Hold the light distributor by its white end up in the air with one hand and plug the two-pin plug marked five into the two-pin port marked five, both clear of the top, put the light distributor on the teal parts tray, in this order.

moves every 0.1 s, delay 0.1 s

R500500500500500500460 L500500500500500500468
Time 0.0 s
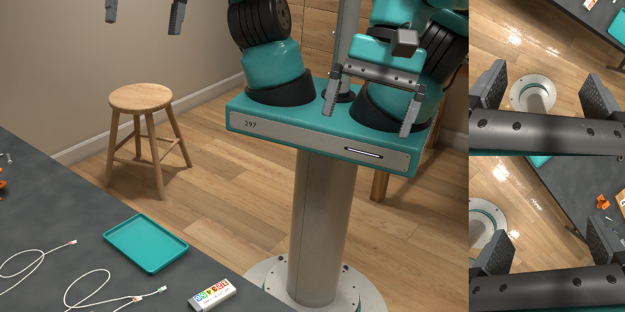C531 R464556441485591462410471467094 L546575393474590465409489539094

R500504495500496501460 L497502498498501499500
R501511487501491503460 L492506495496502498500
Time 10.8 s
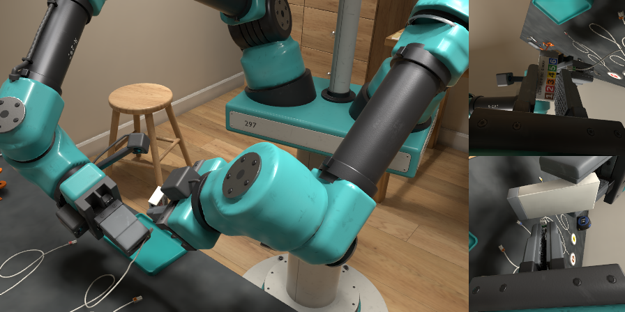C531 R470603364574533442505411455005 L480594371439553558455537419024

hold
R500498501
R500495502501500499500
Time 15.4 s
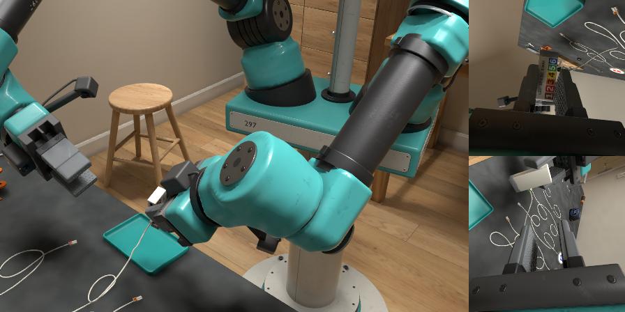C531 R450587379575533443505411455030 L479595372438560551451522416024

R494495504 L495509510470509505500
R498498501 L494508511468511504500
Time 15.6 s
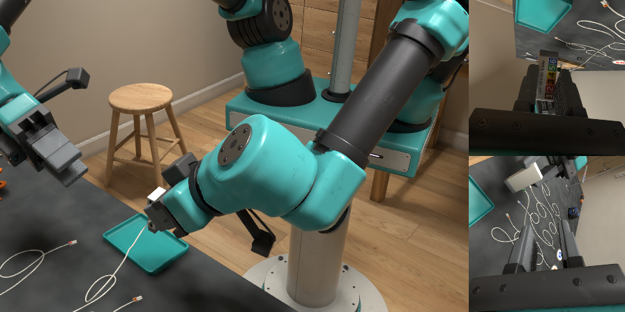C531 R447585381575533443505411455030 L478597374438567542446503416024

L495508512467512503500
L495507512467514502500
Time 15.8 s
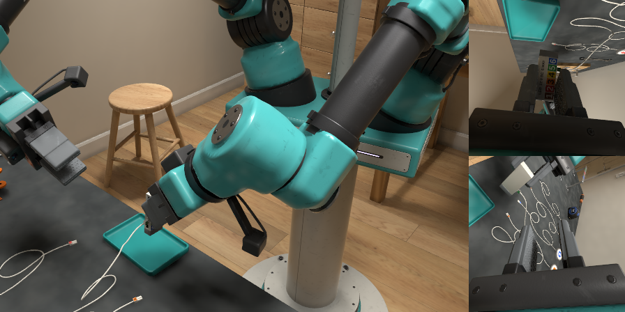C531 R447584381575533443505411455030 L476600378440575527437476426024

L494507511467515501500
L494506511468515500500
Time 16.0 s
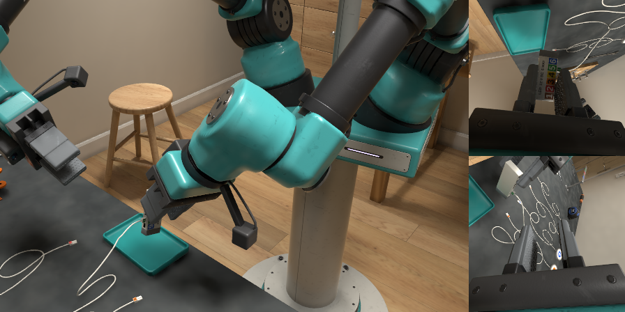C531 R447584381575533443505411455030 L475601380441580514430459442024

L494507512468516499500
L495506510472515498500
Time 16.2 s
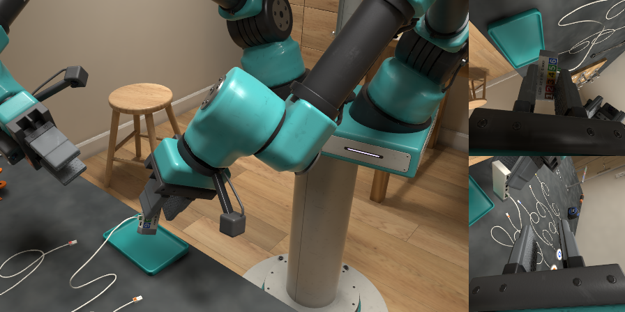C531 R447584381575533443505411455030 L474602382442581505425449457024

L497504507479511498500
L498504505483509498500
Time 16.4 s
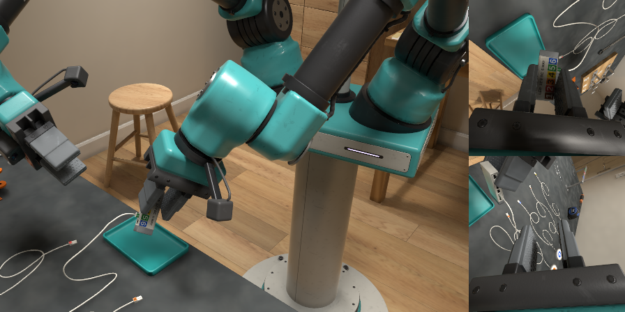C531 R447584381575533443505411455030 L473604384444582493420443479024

L496503505485508498500
L496505507481510497500
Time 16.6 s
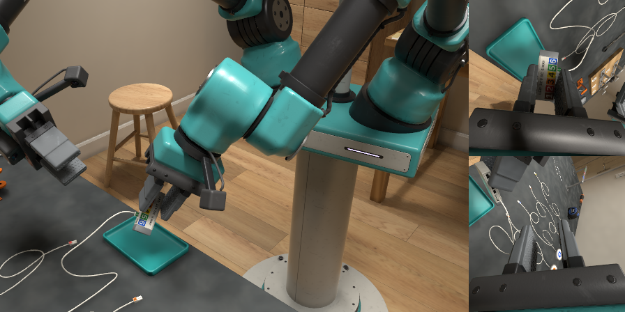C531 R447584381575533443505411455030 L472605385444582487419443491024

L497507508475514495500
L497509508471516492500
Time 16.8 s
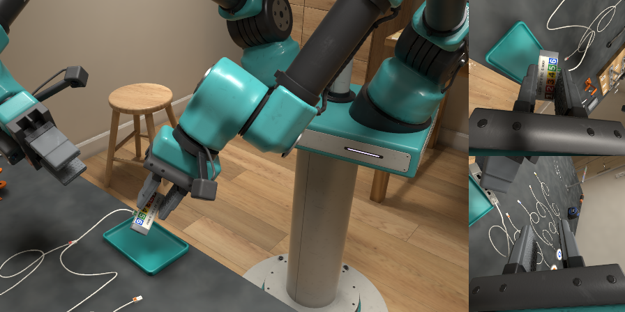C531 R447584381575533443505411455030 L471606387444580478417445510024

L496511507470516492500
L496512507469516491500
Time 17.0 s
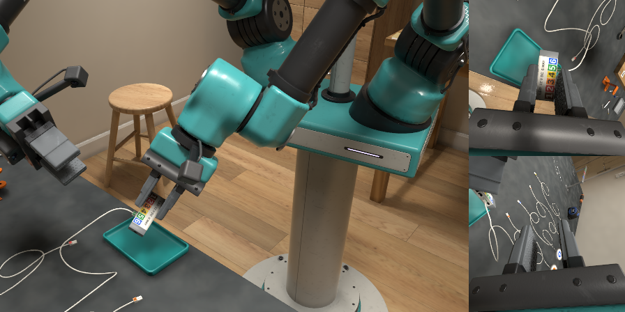C531 R447584381575533443505411455030 L471608388446578470416452526024

L497513506469517490500
L497513504472515490500
